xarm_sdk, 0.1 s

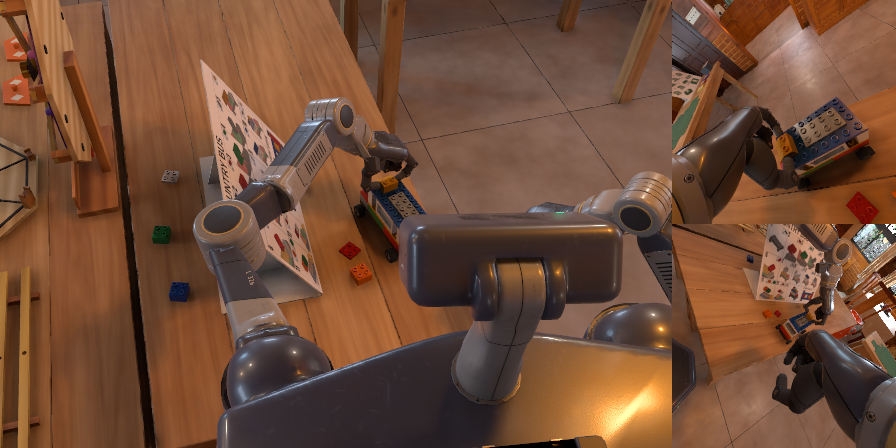R 362 -199 203, 0 0 -100, 66 75 0, 7, tips 18 31 107, 18 63 107, 7 43 74, -10 40 66, -21 39 60. L 648 -13 106, -1 -1 -100, -36 93 -1, 23, tips 18 -20 107, 18 -71 108, 6 -45 63, -10 -43 56, -22 -41 51. Base. Camera -291 181 1129, 64 -6 -77, -10 -99 0
right.set_servo_cartesian([361.6, -199.5, 202.7, -179.9, 0.0, 138.3])
right.set_gripper_position(61)
right.move_thumb(17.8, 31.2, 106.8)
right.move_index(17.8, 63.0, 107.5)
right.move_middle(6.6, 43.0, 74.0)
right.move_ring(-9.7, 40.0, 65.8)
right.move_little(-21.3, 39.2, 59.6)
left.set_servo_cartesian([647.7, -12.9, 106.0, -179.5, -0.5, -158.8])
left.set_gripper_position(202)
left.move_thumb(17.5, -20.0, 106.5)
left.move_index(18.0, -70.5, 108.0)
left.move_middle(6.4, -45.3, 62.9)
left.move_ring(-9.9, -42.8, 55.7)
left.move_little(-21.6, -41.4, 51.0)
base.move(0.0, 0.0, 0.0)

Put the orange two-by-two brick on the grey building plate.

right.set_servo_cartesian([361.8, -199.3, 202.6, -179.9, 0.1, 138.4])
right.move_thumb(17.8, 31.2, 106.7)
right.move_index(17.6, 63.0, 107.5)
right.move_middle(6.5, 43.6, 74.8)
right.move_ring(-9.7, 40.0, 66.2)
right.move_little(-20.9, 39.3, 59.1)
left.set_servo_cartesian([647.6, -12.4, 116.6, -179.5, -0.6, -158.9])
left.set_gripper_position(259)
left.move_thumb(16.0, -16.0, 106.5)
left.move_index(16.8, -77.3, 107.1)
left.move_middle(6.4, -44.6, 69.3)
left.move_ring(-9.9, -41.2, 61.4)
left.move_little(-21.6, -39.2, 56.1)
base.move(-0.2, 0.1, 0.0)
